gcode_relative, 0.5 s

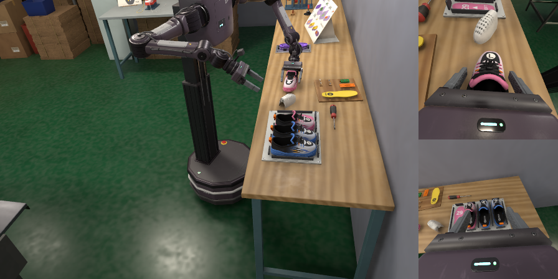R 489 -355 340, 79 21 -57, 26 -97 0, 82. L 430 238 47, 13 -76 -64, -98 -18 0, 96. Base. Camera 1051 -1564 1061, -47 65 -60, 85 51 -12

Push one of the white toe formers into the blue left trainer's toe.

T2 G91 G1 X0.1 Y0.8 Z-0.5 A0.0 B0.0 C0.0 S41.4
